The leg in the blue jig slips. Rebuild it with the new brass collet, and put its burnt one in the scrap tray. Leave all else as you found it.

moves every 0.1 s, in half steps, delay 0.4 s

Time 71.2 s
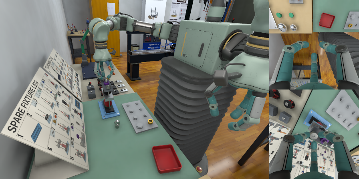C530 R462576414503600493523493403028t500478646i519511646m481511647e480514486 L559549308500600501421500561036t500526646i522487647m478487647e623504282

hold
hold
Rt500504500i496498500m505498500
hold
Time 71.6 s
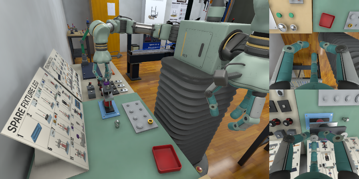C530 R462578414503600493483493402028t500478646i519511646m481511647e480517487 L559549308500600501421500561036t500526646i522487647m478487647e623504282

Rt500504500i496498500m505497500
Rt500501499i498499499m503498498
Rt500505498i494496497m507496496
Rt500509496i489494494m511493493
R501498501499476501500t500510496i488493494m512493494
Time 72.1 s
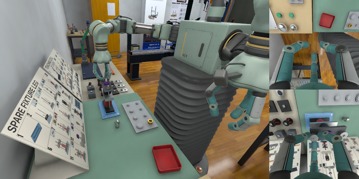C530 R462578414503600493483493402021t500481646i516509646m484509647e480517487 L559549308500600501421500561036t500526646i522487647m478487647e623504282

R503498500499434504500t500509496i489494494
R503496500497394508500
R503496500496376510500
R501496501496370510500i490493494m513494493
R501496501496370510500t500511495i488492493m515494492
R501496501496370510500t500512494i487491492m517493491
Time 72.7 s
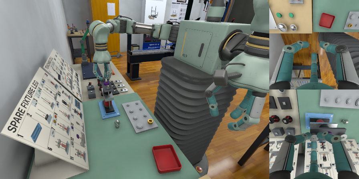C530 R462578414503600493507493401019t500482646i515509646m485508646e480515486 L559549309500600501421500561036t500526646i522487647m478487647e623504282

R503496503496370510500i486490492m518493491
R503496503496370510500t500512494m518492490e502480493
R501496501496370510500
R501496501496370510500
